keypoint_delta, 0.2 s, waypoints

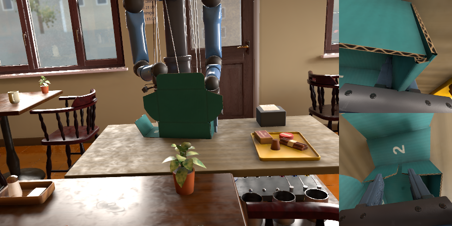R -64 398 1434, -2 100 -9, 27 9 96, 52. L 169 460 1358, -6 91 -42, 96 -6 -27, 18. Base. Camera 484, -2 26 97, 100 7 0

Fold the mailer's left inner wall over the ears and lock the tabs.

R500505500497500497501500505 L500501499508496492491497496 B500500500
